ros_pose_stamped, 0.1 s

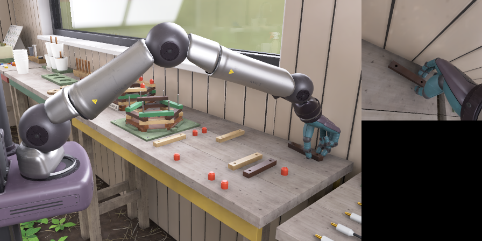R 778 -126 18, 0 0 -100, 100 9 0, 33, tips 15 23 124, 23 71 125, 6 71 125, -10 40 66, -22 39 60. Base. Camera 91 -819 422, 34 88 -32, 93 -36 -1
pose: {position: {x: 0.7777, y: -0.1263, z: 0.0182}, orientation: {x: -0.673, y: -0.739, z: -0.002, w: 0.000}}
gripper: {position: 0.0334}
thumb: {thumb_x: 0.0149, thumb_y: 0.0227, thumb_z: 0.1245}
index: {index_x: 0.0235, index_y: 0.0710, index_z: 0.1251}
middle: {middle_x: 0.0058, middle_y: 0.0713, middle_z: 0.1251}
ring: {ring_x: -0.0100, ring_y: 0.0398, ring_z: 0.0663}
little: {little_x: -0.0216, little_y: 0.0392, little_z: 0.0597}
base: {forward: 0.0000, left: 0.0000, turn_left: 0.000}

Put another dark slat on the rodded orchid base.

pose: {position: {x: 0.7775, y: -0.1262, z: 0.0179}, orientation: {x: -0.673, y: -0.740, z: -0.002, w: 0.001}}
gripper: {position: 0.0309}
thumb: {thumb_x: 0.0154, thumb_y: 0.0264, thumb_z: 0.1244}
index: {index_x: 0.0225, index_y: 0.0694, index_z: 0.1251}
middle: {middle_x: 0.0049, middle_y: 0.0692, middle_z: 0.1256}
ring: {ring_x: -0.0101, ring_y: 0.0404, ring_z: 0.0663}
little: {little_x: -0.0214, little_y: 0.0393, little_z: 0.0597}
base: {forward: -0.0001, left: 0.0000, turn_left: 0.000}
